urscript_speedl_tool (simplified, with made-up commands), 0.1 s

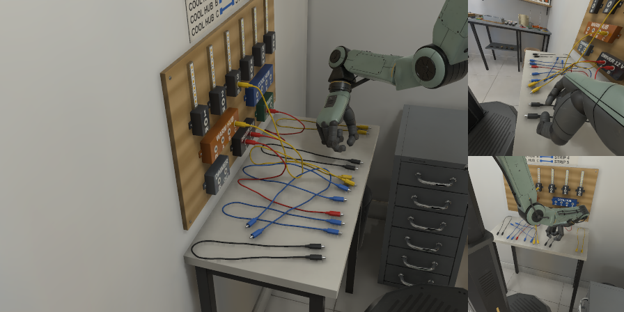R 277 740 1188, 28 91 -30, -72 0 -69, 7, tips 22 38 128, 24 75 130, 8 52 89, -13 49 79. Base. Camera 780, -3 53 85, 100 6 0

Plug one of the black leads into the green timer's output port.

speedl(in_tool([-0.008, -0.004, 0.042, 0.11, 0.06, -0.28]), a=5)
rq_move(240)
set_thumb([0.000, 0.000, 0.000])
set_index([0.000, 0.000, 0.000])
set_middle([0.000, 0.000, 0.000])
set_ring([0.000, 0.000, 0.000])
set_base([0.000, 0.000, 0.00])
